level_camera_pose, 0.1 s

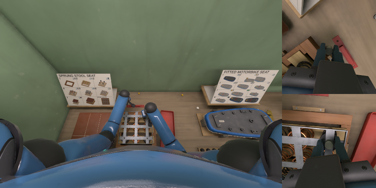R 48 810 302, -5 98 17, 97 0 25, 31. L -146 855 419, -12 99 12, 71 0 71, 21. Base. Head 0 58. Camera 947, 0 85 53, 100 0 0
R512702325495598517597500525031 L463714355488599512571500571021 B500500500 E500500

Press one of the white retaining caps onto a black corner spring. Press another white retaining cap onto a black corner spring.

R513698326496598518597500525031 L464710354489599513577500564000
